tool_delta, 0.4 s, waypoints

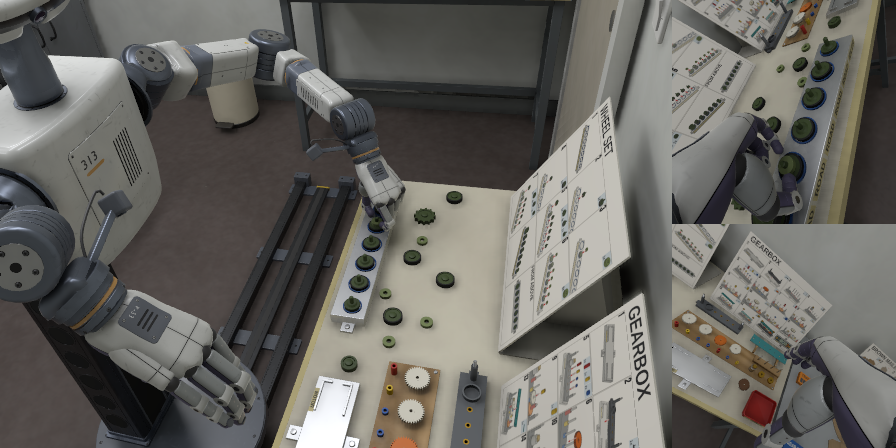R -200 537 358, 0 100 0, 96 0 -26, 96, tips 15 -12 123, 21 106 124, 4 106 125, -13 107 122, -28 104 102. L 11 838 926, 0 100 0, -50 0 87, 17, tips 18 -25 107, 17 -68 108, 7 -45 63, -10 -42 56, -22 -42 51. Base. Camera 872, -6 67 74, 100 9 0

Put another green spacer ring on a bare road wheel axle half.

R500500500 L462455488500500500499t499500500i500499499m500501511r500501506l501503505
